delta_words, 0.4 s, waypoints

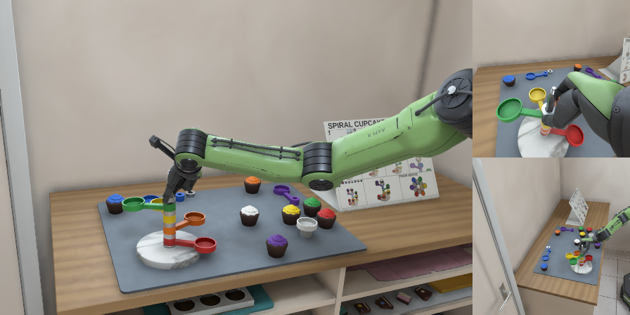R -142 498 1097, -41 91 12, 30 0 96, 17, tips 16 23 124, 15 66 125, 7 44 65, -10 43 57. Base. Camera 671, 2 34 94, 100 -5 0

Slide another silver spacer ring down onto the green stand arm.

R down 5 near 1 tipaway 0 close 15t501506499i501494498m500500500r500500500 B500500500
